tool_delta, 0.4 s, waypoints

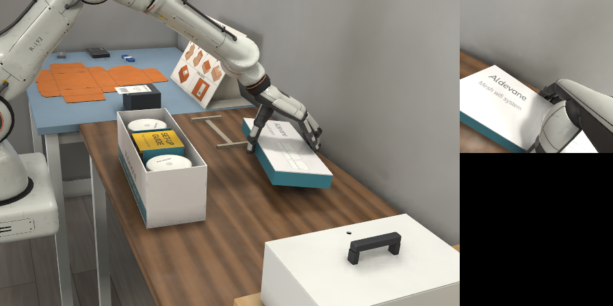R 168 582 1363, 0 100 0, 99 0 16, 136, tips 22 -17 173, 30 154 175, 6 151 176, -18 148 173, -40 145 147. Base. Camera 655, 2 41 91, 100 -5 0

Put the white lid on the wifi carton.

R499494481500500505498t499503501i499493502m500501500r500497501l500500500 B500500500
